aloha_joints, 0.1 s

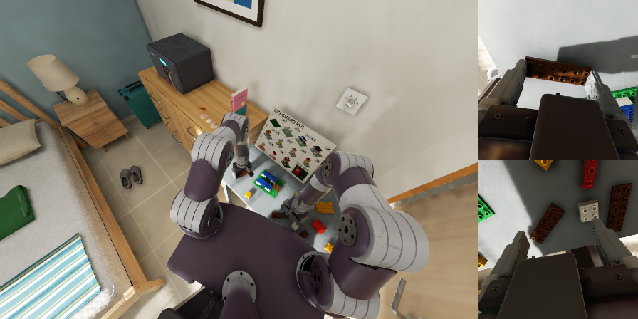R joints -15 30 65 89 -1 -4 43, 300 -122 85, -1 0 -100, -45 -89 1, 94. L joints 4 57 40 74 -1 8 47, 427 218 38, 2 0 -100, 77 -64 1, 89. Torso joints 810. Base. Camera 5 32 932, 48 23 -85, 43 -90 0
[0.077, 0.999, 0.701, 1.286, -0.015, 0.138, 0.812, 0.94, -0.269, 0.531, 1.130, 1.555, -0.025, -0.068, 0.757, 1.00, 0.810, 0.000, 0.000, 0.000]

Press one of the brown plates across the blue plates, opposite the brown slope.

[-0.023, 0.966, 0.677, 1.295, -0.013, 0.196, 1.223, 0.83, -0.268, 0.531, 1.131, 1.555, -0.023, -0.068, 0.755, 1.00, 0.810, 0.000, 0.000, 0.000]
